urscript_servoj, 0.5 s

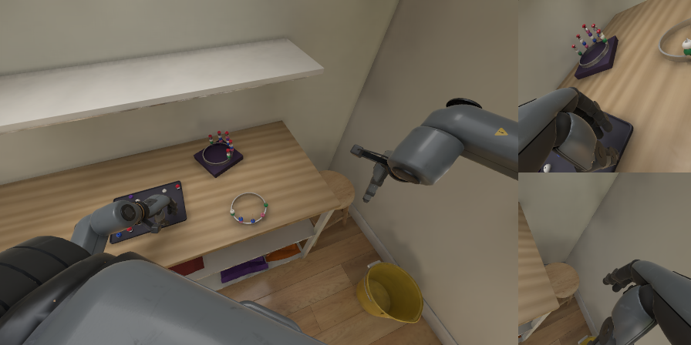R joints 70 70 -65 118 -125 81 -98, 520 -144 1073, 0 0 -100, 96 -28 0, 96, tips 17 -13 122, 29 106 123, 6 107 125, -18 107 121. L joints -39 13 32 113 -131 54 151, 303 442 848, -1 0 -100, -98 -18 1, 23, tips 16 -27 124, 25 -66 125, 6 -66 125, -13 -40 67. Torso joints 752. Camera 120 28 1500, 58 23 -78, 36 -93 0
servoj([1.2153, 1.2304, -1.1371, 2.0673, -2.1869, 1.4168, -1.7045]) # right
rq_move(0) # right
set_thumb([0.017, -0.013, 0.122]) # right
set_index([0.029, 0.106, 0.123]) # right
set_middle([0.006, 0.107, 0.125]) # right
set_ring([-0.018, 0.107, 0.121]) # right
servoj([-0.6865, 0.2291, 0.5585, 1.9793, -2.2950, 0.9454, 2.6390]) # left
rq_move(194) # left
set_thumb([0.016, -0.027, 0.124]) # left
set_index([0.025, -0.066, 0.125]) # left
set_middle([0.006, -0.066, 0.125]) # left
set_ring([-0.013, -0.040, 0.067]) # left
set_torso([0.752])

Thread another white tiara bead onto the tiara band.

servoj([1.2142, 1.2306, -1.1378, 2.0667, -2.1881, 1.4155, -1.7047]) # right
servoj([-0.6583, 0.3137, 0.7184, 1.6934, -2.0986, 0.8882, 2.4785]) # left
